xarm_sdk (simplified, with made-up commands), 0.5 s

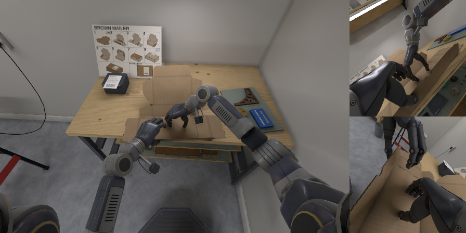R 525 -13 868, 1 0 -100, 10 99 0, 53, tips 16 13 125, 21 80 125, 4 81 125, -12 82 122, -27 84 109. L 444 62 919, 49 -26 -83, -75 37 -55, 56, tips 19 -10 125, 21 -81 125, 4 -81 125, -12 -82 122, -28 -84 109. Base. Head 0 52. Camera 102 -1 1473, 62 0 -79, 0 -100 0
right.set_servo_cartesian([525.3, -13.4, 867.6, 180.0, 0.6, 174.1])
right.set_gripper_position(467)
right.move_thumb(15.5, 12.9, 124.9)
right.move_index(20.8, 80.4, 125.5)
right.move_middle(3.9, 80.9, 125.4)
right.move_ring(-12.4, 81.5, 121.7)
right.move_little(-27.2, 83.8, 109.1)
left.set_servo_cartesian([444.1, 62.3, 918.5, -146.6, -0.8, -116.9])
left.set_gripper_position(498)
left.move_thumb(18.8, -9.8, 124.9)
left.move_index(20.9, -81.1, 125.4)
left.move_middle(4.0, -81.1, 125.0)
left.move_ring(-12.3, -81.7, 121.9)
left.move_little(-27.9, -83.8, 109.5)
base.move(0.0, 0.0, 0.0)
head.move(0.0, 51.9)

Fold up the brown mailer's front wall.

right.set_servo_cartesian([522.9, -15.0, 850.0, 179.9, 0.1, 174.4])
right.set_gripper_position(468)
right.move_thumb(13.5, 14.3, 124.8)
right.move_index(21.0, 83.1, 125.6)
right.move_middle(4.0, 81.4, 125.4)
right.move_ring(-12.4, 81.1, 121.7)
left.set_servo_cartesian([502.9, 77.7, 905.2, -156.2, 0.0, -97.5])
left.set_gripper_position(340)
left.move_thumb(9.4, -19.6, 123.5)
left.move_middle(4.0, -81.0, 125.4)
left.move_ring(-12.3, -81.8, 121.9)
left.move_little(-27.8, -83.8, 109.5)
base.move(0.2, 0.1, 0.0)
